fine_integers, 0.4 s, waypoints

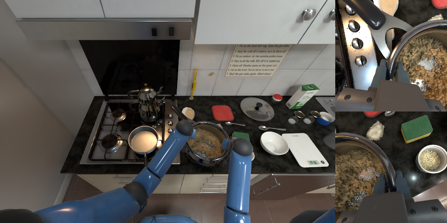R 481 -321 180, 47 -14 -87, -33 -95 -3, 23. L 556 -112 178, 43 -18 -89, -35 -94 2, 23. Base. Head 0 50. Camera 111 -1 911, 64 0 -77, 0 -100 0
48111,-32091,18012,29384,-5031,7836,2296,55645,-11211,17845,29117,-5272,7050,2314,0,0,0,14,8721

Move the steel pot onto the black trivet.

47718,-33922,16108,28810,-5829,7793,49,56253,-13310,16258,29028,-5765,7168,0,-32,39,4,42,8706
